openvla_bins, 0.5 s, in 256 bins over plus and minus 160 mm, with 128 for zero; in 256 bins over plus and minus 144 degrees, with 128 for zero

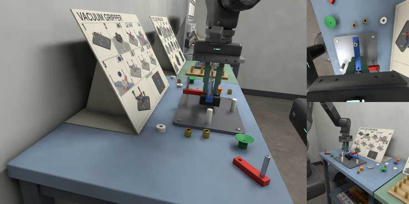R 152 -35 576, -6 93 36, -96 -15 23, 15. Camera 257, 5 -93 -36

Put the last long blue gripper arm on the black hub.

133 130 133 128 127 128 19
